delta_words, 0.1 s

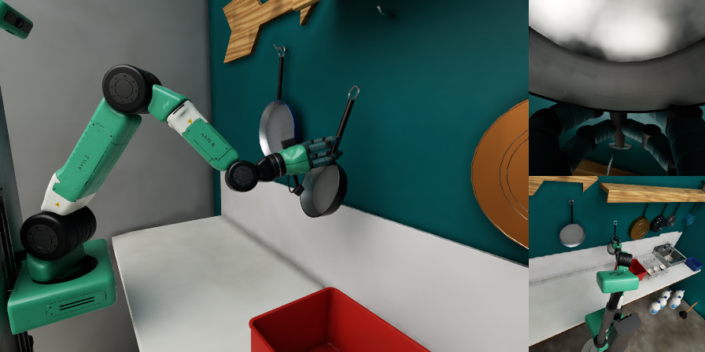R 179 68 725, 92 -26 29, -28 5 96, 0, tips 19 -5 145, 18 5 145, -18 11 145, -18 -9 145. Camera 572, 0 20 98, 100 -1 0

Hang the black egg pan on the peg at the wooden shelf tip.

R right 19 up 33 near 1 tipaway 1 ccw 3 tipright 3t499519488i500472481m500465478r500533479
